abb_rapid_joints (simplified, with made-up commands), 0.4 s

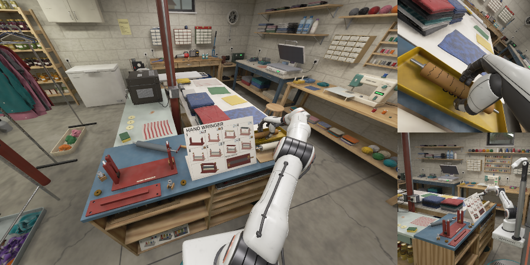R joints 45 59 44 23 66 -88, 729 -479 38, 10 2 -99, 99 13 10, 54, tips 21 29 177, 33 104 179, 9 104 178, -14 57 94, -30 55 84. Torso joints 457. Base. Camera 27 140 676, 77 -12 -62, -16 -99 0
MoveAbsJ [45.4,58.7,44.1,23.5,65.7,-88.2], v10, fine, tool0;
g_MoveTo 53.8;
Set_thumb [21.5,29.2,177.0];
Set_index [33.1,104.2,178.6];
Set_middle [8.5,104.3,177.7];
Set_ring [-13.7,56.7,93.8];
Set_little [-30.0,55.4,84.4];
Set_torso [456.7];
Set_base [0.0,0.0,0.0];

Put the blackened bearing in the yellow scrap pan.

MoveAbsJ [45.4,57.9,42.1,21.4,68.3,-86.8], v80, fine, tool0;
g_MoveTo 53.6;
Set_thumb [21.4,29.4,177.0];
Set_index [33.1,103.5,178.6];
Set_middle [9.1,103.4,177.8];
Set_ring [-13.7,56.8,94.1];
Set_little [-30.2,55.5,83.5];
Set_base [0.1,0.0,0.0];
